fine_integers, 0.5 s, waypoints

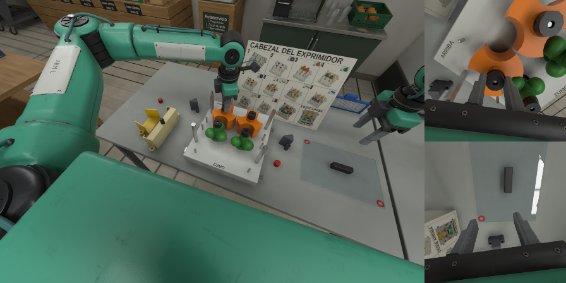R 542 -347 1000, -1 0 -100, -100 -9 1, 59. L 550 109 971, 0 0 -100, -90 -43 0, 29. Base. Camera 122 21 1384, 51 17 -84, 32 -95 0
54150,-34732,99997,23120,-21229,-78,5910,54974,10926,97115,26589,-16687,-9,2854,0,0,0

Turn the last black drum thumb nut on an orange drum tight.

54116,-34742,99954,23143,-21198,-74,5910,54922,10973,97135,14162,-28005,-41,94,8,-2,0
